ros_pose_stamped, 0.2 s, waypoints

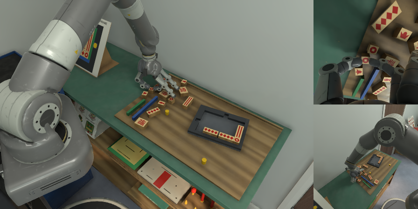R 560 345 33, 4 -4 -100, 65 -76 6, 16, tips 0 -21 158, 30 123 158, 0 18 160, -30 122 159. Camera 124 -485 805, 36 64 -68, 87 -49 0
pose: {position: {x: 0.5597, y: 0.3448, z: 0.0331}, orientation: {x: 0.938, y: 0.345, z: 0.010, w: 0.026}}
gripper: {position: 0.0163}
thumb: {thumb_x: 0.0000, thumb_y: -0.0212, thumb_z: 0.1578}
index: {index_x: 0.0303, index_y: 0.1231, index_z: 0.1585}
middle: {middle_x: 0.0000, middle_y: 0.0184, middle_z: 0.1601}
ring: {ring_x: -0.0303, ring_y: 0.1225, ring_z: 0.1586}

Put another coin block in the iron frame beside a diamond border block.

pose: {position: {x: 0.5593, y: 0.3448, z: 0.0322}, orientation: {x: 0.938, y: 0.345, z: 0.009, w: 0.026}}
gripper: {position: 0.0014}
thumb: {thumb_x: 0.0000, thumb_y: -0.0209, thumb_z: 0.1570}
index: {index_x: 0.0303, index_y: 0.1171, index_z: 0.1635}
middle: {middle_x: 0.0000, middle_y: 0.0148, middle_z: 0.1587}
ring: {ring_x: -0.0303, ring_y: 0.1145, ring_z: 0.1646}
